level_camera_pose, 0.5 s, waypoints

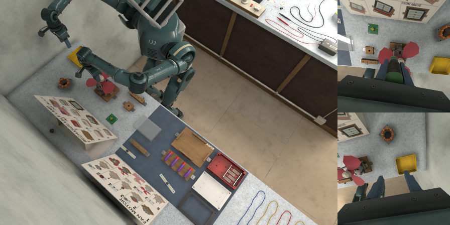R -604 1127 931, 0 100 -1, -76 0 65, 56. L -410 1170 723, 0 100 0, -68 0 73, 29. Base. Camera 1422, 0 92 40, 100 0 0
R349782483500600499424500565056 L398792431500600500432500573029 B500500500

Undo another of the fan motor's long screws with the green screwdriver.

L397792431500600500544500590001
